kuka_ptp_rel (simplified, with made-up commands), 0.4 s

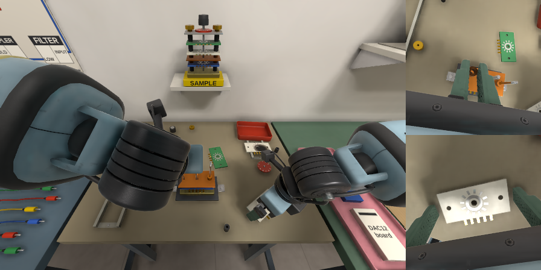R joints 142 47 -124 136 -102 61 55, 390 -179 16, 14 9 -99, 57 -82 1, 110. L joints 143 22 -99 133 -113 90 113, 442 56 160, 64 0 -77, 0 -100 1, 13. Torso joints 347. Base. Head 0 43. Camera 217 0 443, 73 0 -68, 0 -100 0

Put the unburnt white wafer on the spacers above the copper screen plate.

R: PTP_REL {A1 -0.34, A2 -0.12, A3 -0.04, A4 -0.17, A5 -0.30, A6 -0.11, A7 0.14}
R: GRIP(87.3)
L: PTP_REL {A1 -3.80, A2 -1.44, A3 -5.03, A4 0.64, A5 -6.77, A6 -0.96, A7 3.53}
L: GRIP(0.0)
